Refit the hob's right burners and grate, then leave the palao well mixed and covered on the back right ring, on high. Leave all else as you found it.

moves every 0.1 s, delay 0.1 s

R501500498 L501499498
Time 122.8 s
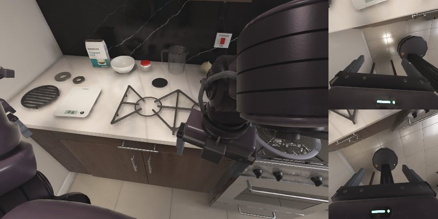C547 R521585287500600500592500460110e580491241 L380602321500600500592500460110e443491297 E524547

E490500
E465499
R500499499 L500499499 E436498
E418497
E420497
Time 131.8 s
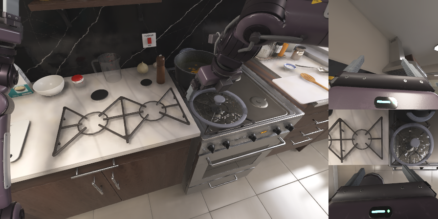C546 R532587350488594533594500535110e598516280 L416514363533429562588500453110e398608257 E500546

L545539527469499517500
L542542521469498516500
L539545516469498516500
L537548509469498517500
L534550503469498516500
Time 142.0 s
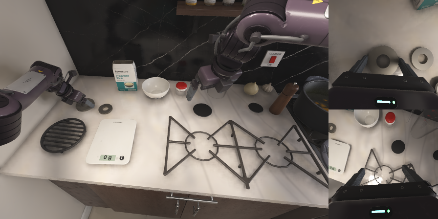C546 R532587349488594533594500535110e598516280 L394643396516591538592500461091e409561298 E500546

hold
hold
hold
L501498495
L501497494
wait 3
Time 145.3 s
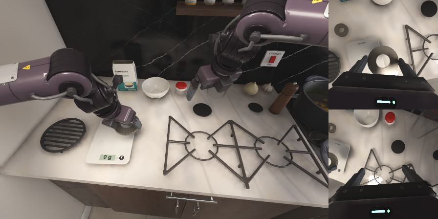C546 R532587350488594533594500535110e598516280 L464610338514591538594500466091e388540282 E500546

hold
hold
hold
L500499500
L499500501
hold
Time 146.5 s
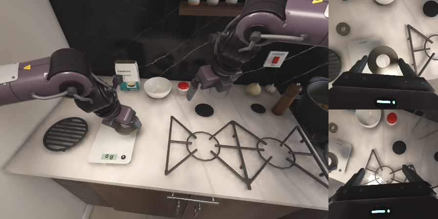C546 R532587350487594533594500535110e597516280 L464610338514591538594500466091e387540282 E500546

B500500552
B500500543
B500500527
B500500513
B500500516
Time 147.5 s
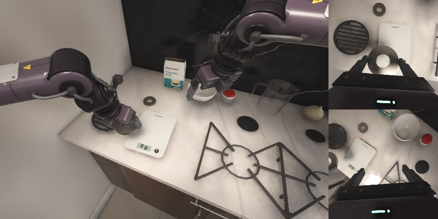C546 R532587350488594532594500535110e599516280 L464610338514591538594500465091e388540282 E500546

B500500516
B500500513
B500500527
B501499544
B501499552
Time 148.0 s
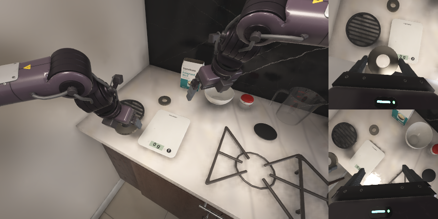C546 R531587350487594533594501535110e597516280 L464610338514591538594500466091e387540282 E500546

B501500550
B501500538
B501500519
hold
hold
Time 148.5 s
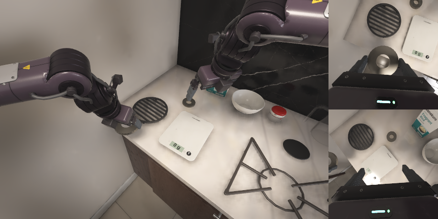C546 R532587350488594533594500535110e599516280 L464610338514591538594500465091e388540282 E500546

hold
hold
hold
hold
hold
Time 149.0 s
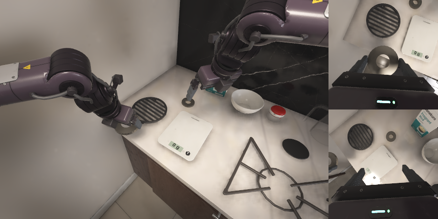C546 R532587350488594533594500535110e598516280 L464610338514591538594500465091e388540282 E500546

hold
R501503503500500500471
R500507509500501500500
R500514518500502500500
R500521527500502500500
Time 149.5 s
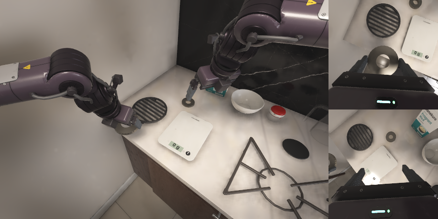C546 R532589353488594533594500534110e596517283 L464610338514591538594500466091e388540282 E500546

R500526533500503500500
R500528537501503500500e478513522
R500529538501503500500e475514522
R500529538501503500500e473517523
R500529538501504500500
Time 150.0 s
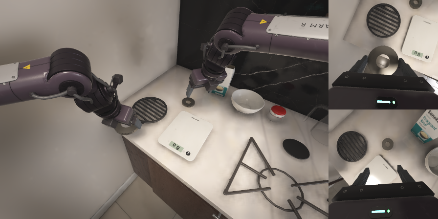C546 R531606375490594533596500528081e584525295 L464610338514591538594500466091e388540282 E500546

R500529538501504500500
R499531537501503500500
R499532534501503500500
R499533526
R499531519
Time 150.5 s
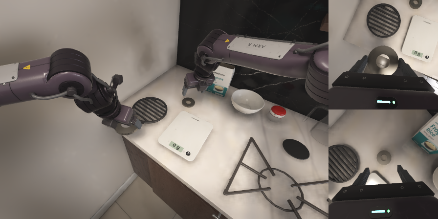C546 R531623393493594533597500523081e567540304 L464610338514591538594500466091e388540282 E500546

R499523511
R499513504
R500505500
hold
hold
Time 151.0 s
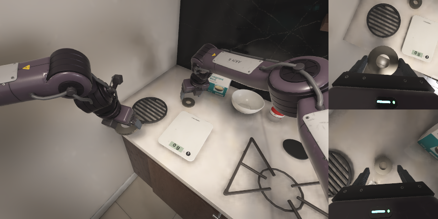C546 R530632398493594534597500523081e562546306 L464610338514591538594500465091e388540282 E500546

hold
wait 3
R501499497
hold
hold
R501505500
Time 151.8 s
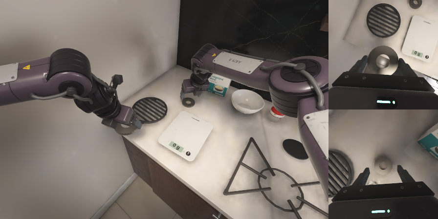C546 R530632398492594534597500523081e562546306 L464610338514591538594500465091e388540282 E500546

R500511501
R499517502
R500519503
R500518500
R501513498
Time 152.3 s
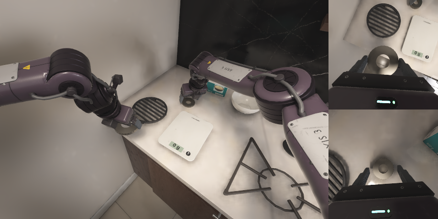C546 R530641400492594533597500523081e557553307 L464610338514591538594500465091e388540282 E500546

hold
R501501497
hold
R501499497500500500473
hold
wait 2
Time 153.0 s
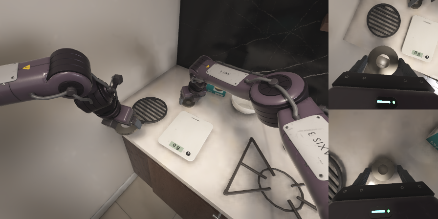C546 R530643400493594534597500523073e557554307 L464610338514591538594500465091e388540282 E500546

hold
hold
hold
hold
R501493498
R501485498
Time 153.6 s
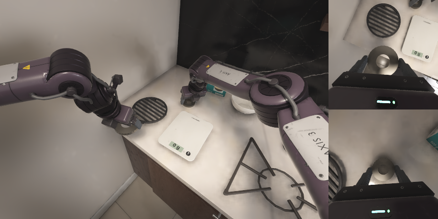C546 R530641400492594534597500523066e557554307 L464610338514591538594500465091e388540282 E500546

R501473497
R501463495
R502457488
R502458478500499500500
R503468465500498500500e535472489
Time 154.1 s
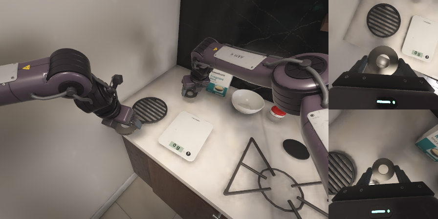C546 R530621394492594534597499524066e567541305 L464610338514591538594500465091e388540281 E500546

R503480453499497500500e540477485
R502488448499497500500e538485484
R501491448499497501500e535490483
R502492448499497501500e532492482
R501491448499497500500e528493482
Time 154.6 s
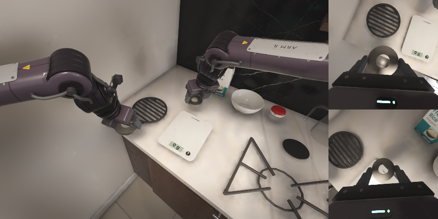C546 R531614366490594534596500529066e589531294 L464610338514591538594500465091e388540282 E500546

R501492448499497500500e525494482
R502493449500497500500
R502493452500497500500
R501494458499498500500
R501496470499499500500
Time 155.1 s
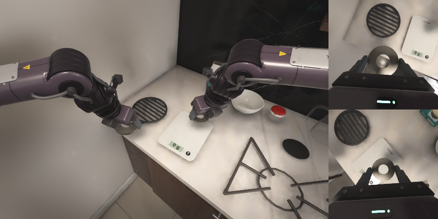C546 R532611344489594533594499534066e602529284 L464610338514591538594500465091e388540282 E500546

R500497482499499500500
R500499491
hold
hold
hold
hold
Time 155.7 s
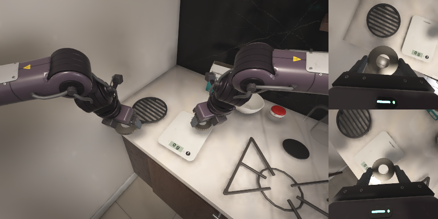C546 R532610339488594532594500534066e604529283 L464610338514591538594500465091e388540282 E500546

hold
R499499499
hold
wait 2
B498497496
B491487486
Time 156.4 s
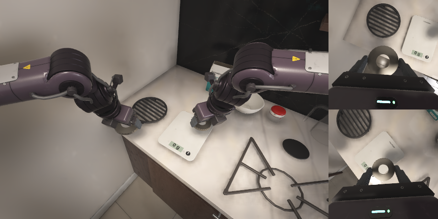C546 R532610339489594532594500534066e604529283 L464610338514591538594500465091e388540282 E500546

B481475472
B473465460
B469460454
B469459453
B472464458
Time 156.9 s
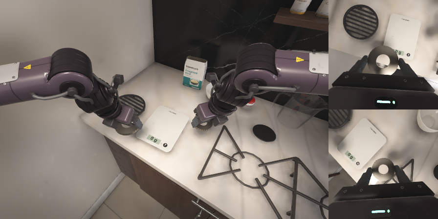C546 R532610338488594533594500534066e607529278 L465609338514591538594501465091e391539283 E500546

B479473469
R492500502 B489486484
B496493492
B495487486
B488473472
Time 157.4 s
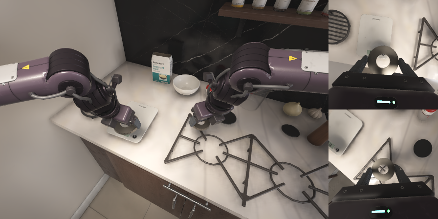C546 R531610340489594532594499535066e605529283 L463610339514591538594500466091e390540283 E500546

B482461460
B478454453
B477452453
B480458459
B486469469
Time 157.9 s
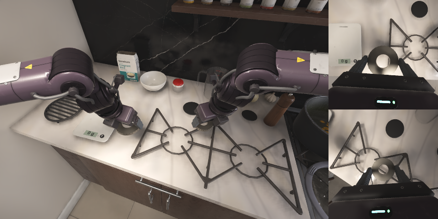C546 R531610339487594533594501534066e604529281 L464609338513591539594501465091e388540283 E500546

B492484483
B497493492
B498488488
B495474475
B491461463
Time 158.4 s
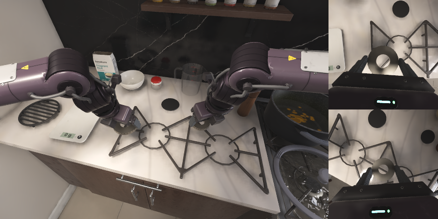C547 R532610339490594532594498534066e610529281 L465611338515591538594499466091e395540282 E500546

B488453457
B488450455
B489455459
B491464467
B495477479
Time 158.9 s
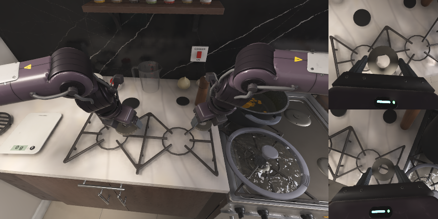C546 R530610339487594533594501534066e601529283 L463609338513591538594501465091e385540282 E500546

B498491491
B500492492
B500481482
B500466469
B499456460
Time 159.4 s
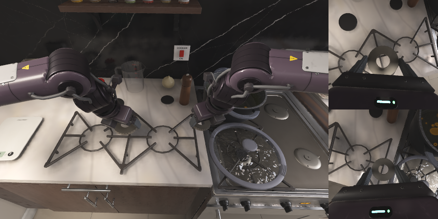C546 R533610339490594532594498534066e612529281 L466611338515591538594499465091e396540284 E500546

B499451456
B499451457
B499457463
B500469472
B500484484
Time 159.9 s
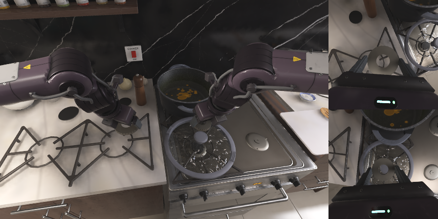C546 R530610339488594532594501534066e601529283 L463610338513591538594501465091e385540282 E500546

B500493493
B503488489
B506475476
B508461463
B509452456
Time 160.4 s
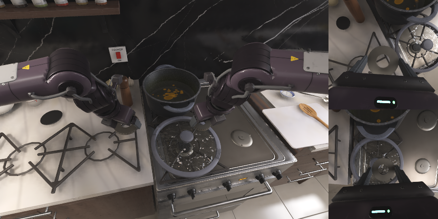C546 R534610339490594532594499534066e608529283 L466610339515591538594499465091e393540283 E500546

B510450454
B509454458
B507463466
B504477478
B502490490
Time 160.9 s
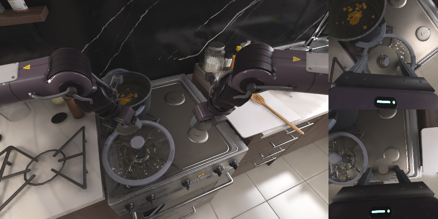C547 R530610338488594532594501534066e602529282 L463610338513592538594501466091e386540281 E500546

B504492491
B509481480
B515466466
B519455456
B521451452
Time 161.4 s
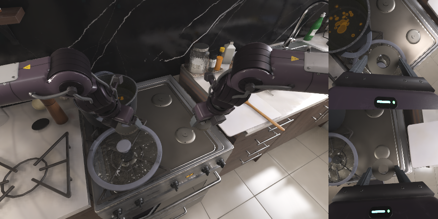C546 R534610340490594533594498534066e613529283 L466610339515591538594499465091e397540288 E500546

B520454455
B516462463
B510476476
B504491490
hold
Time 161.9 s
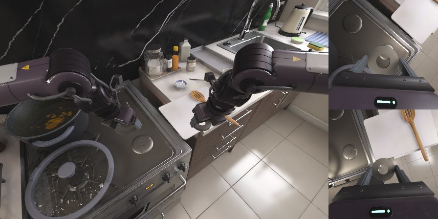C547 R530610338488594532594500535066e600528283 L462610338513591538594501466091e384540280 E500546

hold
hold
hold
hold
hold
